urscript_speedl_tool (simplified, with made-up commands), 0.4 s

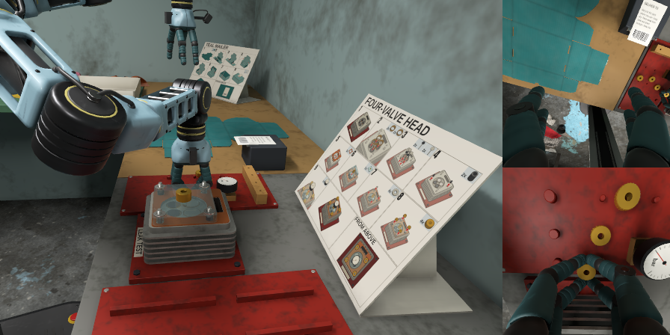R -111 375 727, 0 100 -1, 97 0 24, 0, tips 19 -6 131, 19 7 132, -19 7 131, -19 -6 131. L -197 123 1111, 0 100 0, 48 0 -88, 112, tips 19 66 131, 19 -66 131, -19 -66 131, -19 66 131. Base. Camera 1213, 3 38 92, 100 -7 0

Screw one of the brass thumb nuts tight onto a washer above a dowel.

right: speedl(in_tool([-0.088, -0.069, -0.186, -0.02, 0.01, -0.20]), a=5)
right: rq_move(255)
right: set_thumb([0.000, 0.000, 0.000])
right: set_index([0.000, 0.000, 0.000])
right: set_middle([0.000, 0.000, 0.000])
right: set_ring([0.000, 0.000, 0.000])
left: speedl(in_tool([0.000, 0.000, 0.000, 0.00, 0.00, 0.00]), a=5)
left: rq_move(0)
left: set_thumb([0.000, 0.000, 0.000])
left: set_index([0.000, 0.000, 0.000])
left: set_middle([0.000, 0.000, 0.000])
left: set_ring([0.000, 0.000, 0.000])
set_base([0.000, 0.000, 0.000])
